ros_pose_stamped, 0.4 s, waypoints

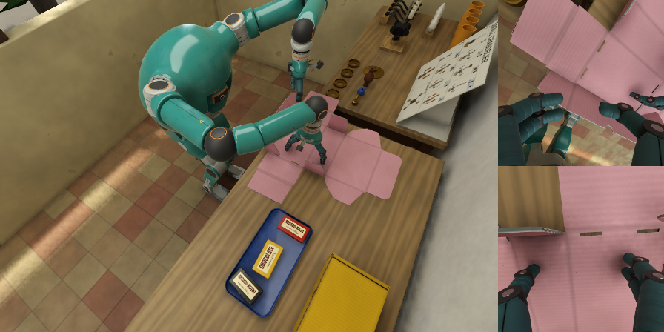R 574 -61 17, 0 1 -100, -100 -1 0, 123, tips 0 -71 145, 12 69 146, -12 69 147. L 445 112 113, 7 -10 -99, 51 -85 12, 45, tips 0 32 129, 12 -31 130, -12 -31 130. Base. Camera 715 -604 785, -32 43 -84, 85 52 -6
right_pose: {position: {x: 0.5743, y: -0.0612, z: 0.0171}, orientation: {x: -0.711, y: 0.703, z: 0.004, w: 0.002}}
right_gripper: {position: 0.1228}
right_thumb: {thumb_x: 0.0000, thumb_y: -0.0708, thumb_z: 0.1455}
right_index: {index_x: 0.0115, index_y: 0.0692, index_z: 0.1463}
right_middle: {middle_x: -0.0115, middle_y: 0.0690, middle_z: 0.1467}
left_pose: {position: {x: 0.4454, y: 0.1120, z: 0.1131}, orientation: {x: 0.962, y: 0.268, z: 0.019, w: 0.058}}
left_gripper: {position: 0.0454}
left_thumb: {thumb_x: 0.0000, thumb_y: 0.0318, thumb_z: 0.1294}
left_index: {index_x: 0.0115, index_y: -0.0306, index_z: 0.1303}
left_middle: {middle_x: -0.0115, middle_y: -0.0307, middle_z: 0.1302}
base: {forward: 0.0000, left: 0.0000, turn_left: 0.000}

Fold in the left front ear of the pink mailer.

right_pose: {position: {x: 0.5736, y: -0.0616, z: 0.0050}, orientation: {x: -0.711, y: 0.703, z: 0.001, w: 0.002}}
right_gripper: {position: 0.1083}
right_thumb: {thumb_x: 0.0000, thumb_y: -0.0654, thumb_z: 0.1473}
right_index: {index_x: 0.0115, index_y: 0.0637, index_z: 0.1478}
right_middle: {middle_x: -0.0115, middle_y: 0.0654, middle_z: 0.1480}
left_pose: {position: {x: 0.4100, y: 0.1440, z: 0.0749}, orientation: {x: 0.871, y: 0.489, z: 0.027, w: 0.044}}
left_index: {index_x: 0.0115, index_y: -0.0304, index_z: 0.1303}
left_middle: {middle_x: -0.0115, middle_y: -0.0303, middle_z: 0.1295}
base: {forward: 0.0003, left: 0.0003, turn_left: 0.000}
